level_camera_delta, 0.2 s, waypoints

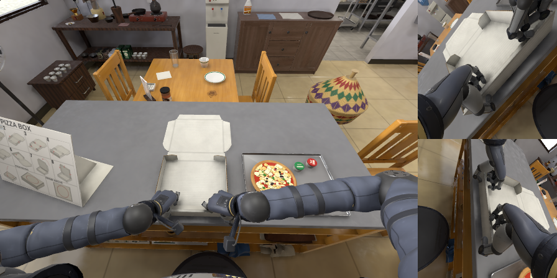R 34 632 173, 8 100 -6, -84 10 54, 28, tips 16 17 107, 16 75 106, 6 43 74, -10 40 66, -22 39 60. L -140 665 202, -2 100 -7, -32 -8 -95, 17, tips 16 -25 106, 17 -70 105, 6 -44 69, -10 -40 63, -21 -40 57. Base. Camera 680, 0 77 64, 100 0 0

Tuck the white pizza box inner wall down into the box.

R501513500497500496508t500500500i497516505m500500500r500500500l500500500 L498507497499510500499t500499500i500501500m500501502r500500500l500500500 B500500500
